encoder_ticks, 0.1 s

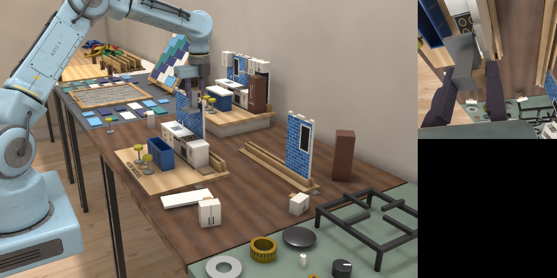R joints -36 43 -36 76 2 82 65, 630 161 235, -1 0 -100, 100 -1 -1, 33. Torso joints 583. Base. Camera 88 -906 568, 44 82 -38, 88 -48 -2
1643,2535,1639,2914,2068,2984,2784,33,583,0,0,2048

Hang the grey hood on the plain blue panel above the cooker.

1645,2539,1640,2912,2072,2981,2784,27,583,0,0,2048
